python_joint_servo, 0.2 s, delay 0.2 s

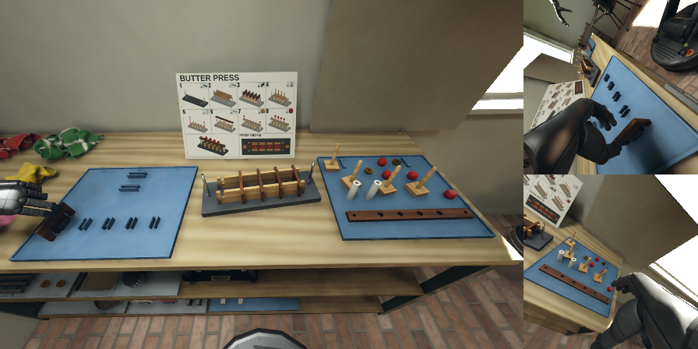R joints 4 82 48 119 88 -98 23, 368 -433 260, 0 0 -100, 100 0 0, 96, tips 15 -12 123, 21 106 124, 4 106 125, -13 107 122, -28 104 102. L joints 73 98 -73 73 140 -78 -125, 375 601 83, 42 5 -91, -12 99 0, 27, tips 15 -26 125, 23 -68 125, 7 -67 126, -10 -40 66, -21 -39 60. Torso joints 192. Base. Head 6 37. Camera 152 9 497, 69 8 -72, 10 -99 -1
right.servo_j([0.070, 1.429, 0.835, 2.081, 1.530, -1.714, 0.408])
right.gripper.move(0.096)
right.move_thumb(0.015, -0.012, 0.123)
right.move_index(0.021, 0.106, 0.124)
right.move_middle(0.004, 0.106, 0.125)
right.move_ring(-0.013, 0.107, 0.122)
right.move_little(-0.028, 0.104, 0.102)
left.servo_j([1.278, 1.710, -1.277, 1.268, 2.436, -1.353, -2.173])
left.gripper.move(0.027)
left.move_thumb(0.015, -0.026, 0.125)
left.move_index(0.023, -0.068, 0.125)
left.move_middle(0.007, -0.067, 0.126)
left.move_ring(-0.010, -0.040, 0.066)
left.move_little(-0.021, -0.039, 0.060)
torso.move(0.192)
base.move(0.000, 0.000, 0.000)
head.move(0.100, 0.648)

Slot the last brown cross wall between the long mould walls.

left.servo_j([1.242, 1.698, -1.346, 1.257, 2.488, -1.294, -2.256])
left.gripper.move(0.013)
left.move_thumb(0.015, -0.033, 0.125)
left.move_index(0.023, -0.061, 0.125)
left.move_middle(0.007, -0.059, 0.126)
left.move_ring(-0.010, -0.040, 0.065)
